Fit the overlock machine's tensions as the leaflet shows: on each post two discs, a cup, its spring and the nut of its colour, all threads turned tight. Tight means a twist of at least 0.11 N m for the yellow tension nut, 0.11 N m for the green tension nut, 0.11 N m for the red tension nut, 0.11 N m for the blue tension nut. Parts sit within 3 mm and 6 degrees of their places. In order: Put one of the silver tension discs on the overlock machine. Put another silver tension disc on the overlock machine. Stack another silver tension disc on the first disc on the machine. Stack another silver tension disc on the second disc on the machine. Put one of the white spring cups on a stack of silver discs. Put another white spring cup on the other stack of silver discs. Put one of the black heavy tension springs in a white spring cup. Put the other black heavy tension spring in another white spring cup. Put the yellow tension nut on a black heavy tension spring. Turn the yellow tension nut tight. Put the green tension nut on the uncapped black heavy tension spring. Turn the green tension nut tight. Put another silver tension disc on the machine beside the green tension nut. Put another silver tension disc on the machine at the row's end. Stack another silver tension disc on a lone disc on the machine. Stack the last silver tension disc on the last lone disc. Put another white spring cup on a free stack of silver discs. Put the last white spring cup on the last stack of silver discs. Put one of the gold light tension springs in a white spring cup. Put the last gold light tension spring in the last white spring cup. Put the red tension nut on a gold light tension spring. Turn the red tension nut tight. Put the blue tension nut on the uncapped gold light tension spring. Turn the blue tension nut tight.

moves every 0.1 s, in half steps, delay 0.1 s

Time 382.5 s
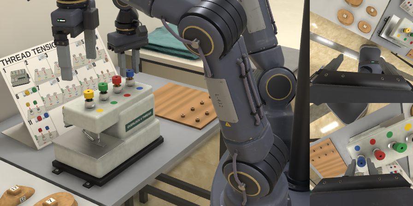C526 R476643603500600500419500442028e552565597 L458596497500600500528500596110e522563459

R503498499
hold
hold
R503498499500504500500
R503498499500536500490
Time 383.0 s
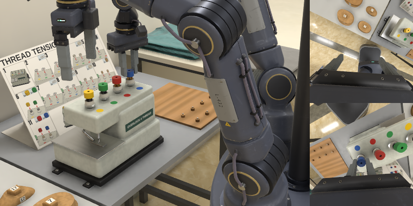C526 R476643603500600501417500445026e551565597 L458596497500600500528500596110e522563459

R503498499499578502500
R503498499499604502500
R503498499497612501500e495496479
R503498499498612499500
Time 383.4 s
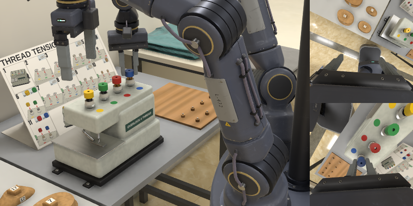C526 R476644603500600500400500505026e551564595 L458596497500600500528500596110e522563459

R503498499500612500500
R503500499500612500500
R503500499500614500500
R503500499500614500500
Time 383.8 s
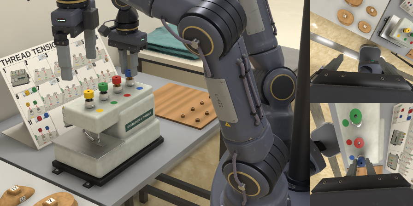C526 R476644603500600500436500576025e550563591 L458595497500600500528500596110e522563459

R503500499500610500500
R503500499500610500500
R503500499500612500500e491498471
R503500499499612502500
